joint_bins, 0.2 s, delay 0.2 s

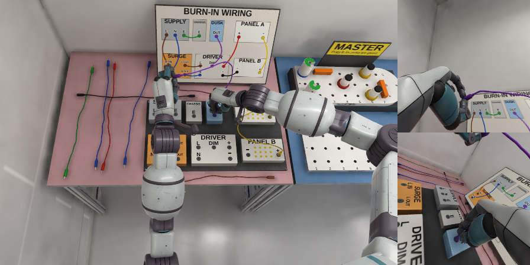R joints 82 45 -88 94 60 -41 26, 765 -124 87, 6 5 -100, 84 54 8, 0, tips 20 52 153, 34 64 154, 9 63 153. L joints 32 5 -14 105 -4 -27 37, 828 53 303, 81 -41 -42, -53 -24 -81, 0, tips 27 -44 133, 31 -69 134, 9 -56 79. Torso joints 553. Base. Camera 216 198 1201, 38 -18 -91, -28 -96 7

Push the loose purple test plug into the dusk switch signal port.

127 128 128 127 128 129 128 0 128 125 129 128 129 128 128 129 129 128 128 128 128 128 128 128 0 128 128 128 128 128 128 128 128 128 128 128 128 128
